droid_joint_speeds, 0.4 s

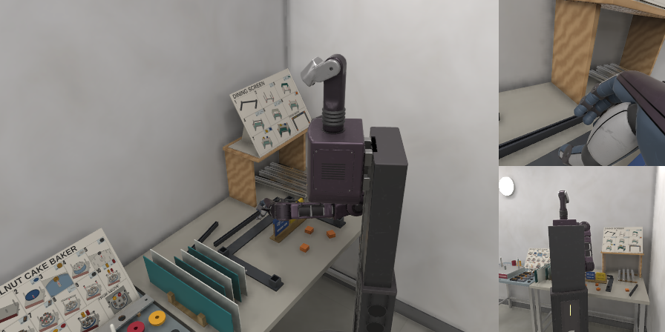R joints -25 2 -15 118 -63 -73 117, 336 -220 139, 60 -17 -79, 5 -97 24, 33, tips 13 17 104, 18 63 105, 3 62 105, -11 63 103, -23 64 92. Torso joints 843. Base. Camera 40 1139 1157, 20 -85 -50, -98 -19 -7

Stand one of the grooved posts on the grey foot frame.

[-0.62, 0.22, 0.22, 0.45, -0.02, 0.02, 0.34, 0.58, 0.000, 0.000, 0.000, 0.000, 0.000, 0.000, 0.000, 0.000, 0.000, 0.000, 0.000, 0.000, 0.000, 0.000, 0.000, -0.002, 0.000, 0.000, 0.000]
